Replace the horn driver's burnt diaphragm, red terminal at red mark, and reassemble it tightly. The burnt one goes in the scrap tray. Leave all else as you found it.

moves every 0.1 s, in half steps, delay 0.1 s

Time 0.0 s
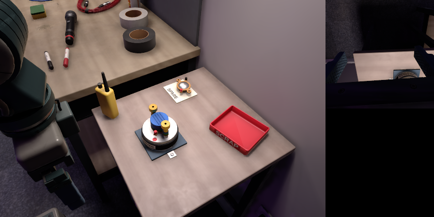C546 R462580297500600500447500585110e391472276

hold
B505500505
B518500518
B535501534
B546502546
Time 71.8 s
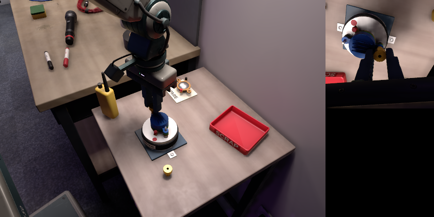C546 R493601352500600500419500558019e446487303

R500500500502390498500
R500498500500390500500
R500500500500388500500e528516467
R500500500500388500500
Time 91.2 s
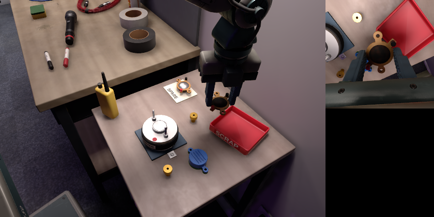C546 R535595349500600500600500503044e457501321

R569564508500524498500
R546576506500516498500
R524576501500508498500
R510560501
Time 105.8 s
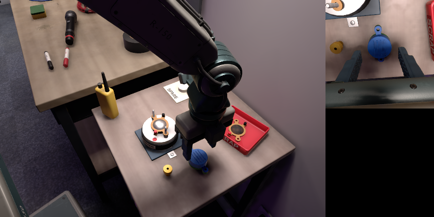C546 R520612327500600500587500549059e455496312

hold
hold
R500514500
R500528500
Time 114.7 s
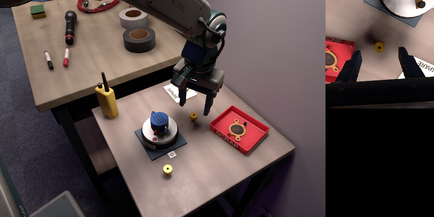C546 R520611359500600500413500550059e464505312

hold
R500500500
R500502500500500500475
R500510500
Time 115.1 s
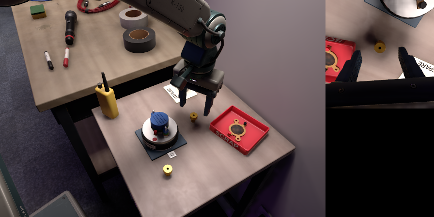C546 R520611359500600500413500550059e464504312

R500520500
R500528500
R500530500
R500526500
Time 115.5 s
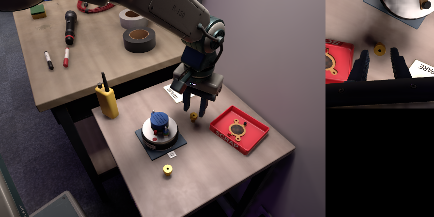C546 R520615359500600500413500550034e465506313

R500518500
R500510500
hold
hold
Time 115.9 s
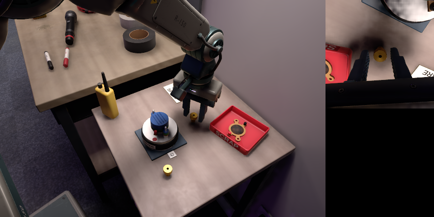C546 R520619359500600500413500550034e466508313

hold
R500498500500500500466
hold
R500500500
hold
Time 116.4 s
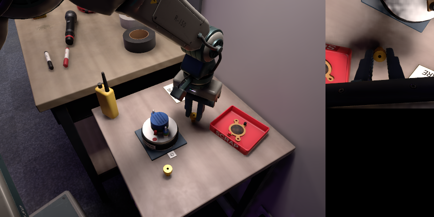C546 R520619359500600500413500550021e466508313

hold
hold
R498482500500494500500
R492462497500484500500
R481446494500456500500
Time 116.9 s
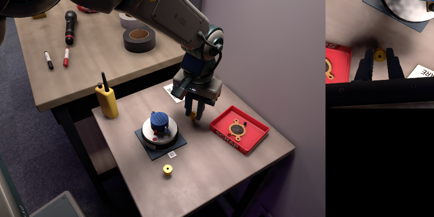C546 R520617359500600500412500547020e466507313

R469444490500428500500
R461446489500408500500
R459452487500402502500
R459458487500400502500
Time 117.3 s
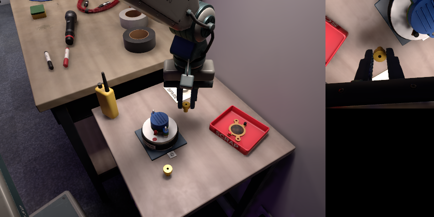C546 R513605357501600500400501494020e461500306

R457460487500400500500
R457460489500398500500e481478453
R459460489500398500500
R459464487500400500500
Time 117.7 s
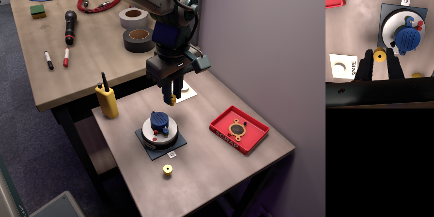C546 R504597355500600500430500428020e457494297

R457468489500400500500
R461478489500406500500
R467488490500418500500
R477504493500442502500
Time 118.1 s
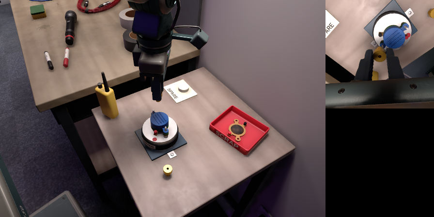C546 R496591353501600500493500400020e453491289

R486516496500466502500
R494516497502486500500
hold
R500498500500500500500
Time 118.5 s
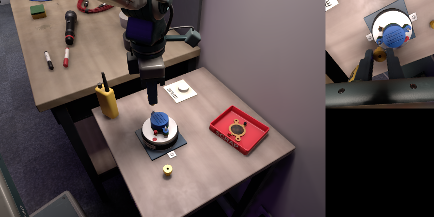C546 R493593352500600501516501401020e454491286

hold
R500500500
R500502500
R500510500
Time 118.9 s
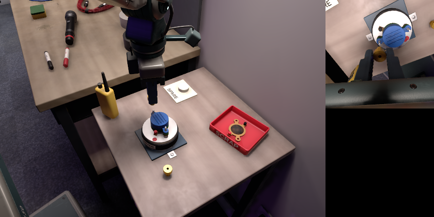C546 R493593352500600500516500401020e454491286

R500520500
R500522500
R500518500
R500510500
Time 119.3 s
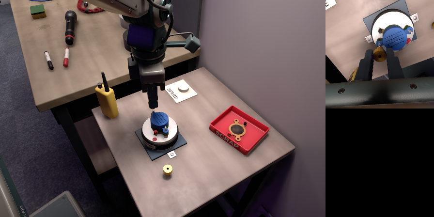C546 R493597352500600500516500401020e455493287

hold
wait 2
R500500500
R500504500
R500508500
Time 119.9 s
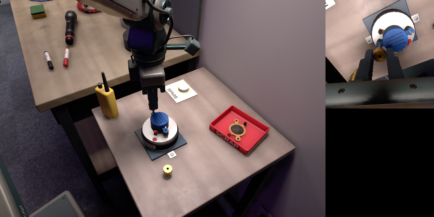C546 R493598352500600500516500401020e456493287

R500510500
R500510500
R500510500
R500510500
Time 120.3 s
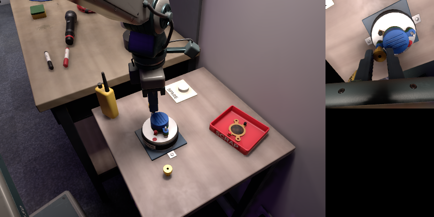C546 R493600352500600500516500401020e457494287

R500510500
R500510500
R500508500e508506499
R500510500e508508499
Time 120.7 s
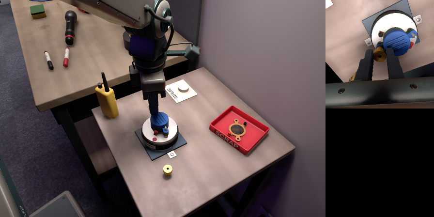C546 R493602352500600500516500401020e458495288

R500500500e496498502
hold
hold
hold
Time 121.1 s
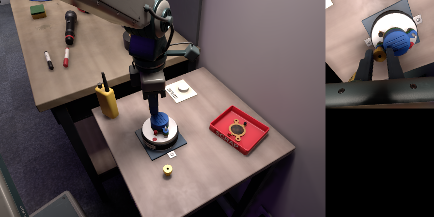C546 R493602352500600500516500401020e457495288

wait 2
R500500500500546500500
R500500500498590500500
R500500500498610500500
R500500500500612500500
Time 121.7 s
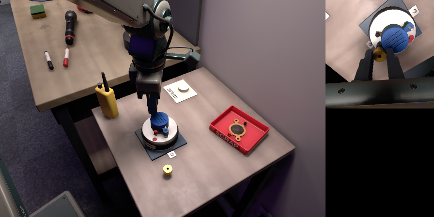C546 R493602352500600500484500401020e455493291

R500500500500612500500
R500502500498612500500
R500502502498612502500
R500502502500610502500
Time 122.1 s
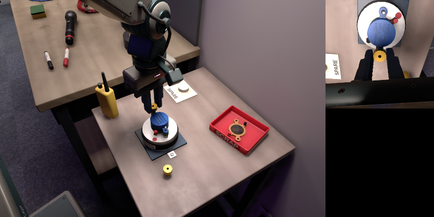C546 R493602352500600500417500445020e449489298

R500502502500610500500
R500502502500612500500e487494523
R502502502500612502500
R502502502500612500500
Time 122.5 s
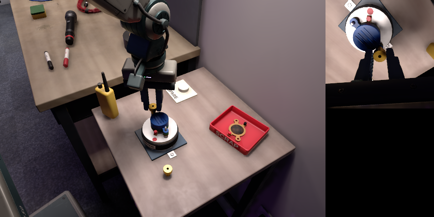C546 R493602352500600500403500523020e445487304

R502502502500612500500
R502502502500612500500
R502502502500612500500
R502502500500612500500
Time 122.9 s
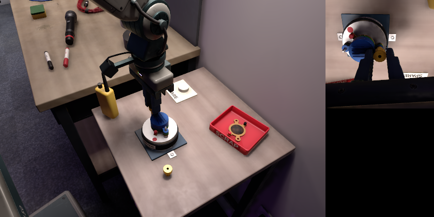C546 R493602352500600499451501587020e442486309

R502502500500612500500
R502502500500612500500
R502502500500610500500
R502502500500610500500
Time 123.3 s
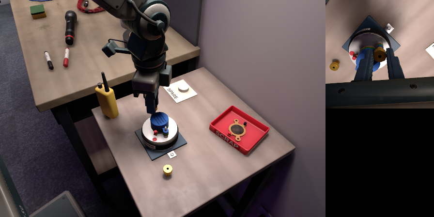C546 R493602352500600500530500595020e438485315

R502504500500612500500
R502504500500612500500
R502504500500612500500e490502519
R502504500500612500500
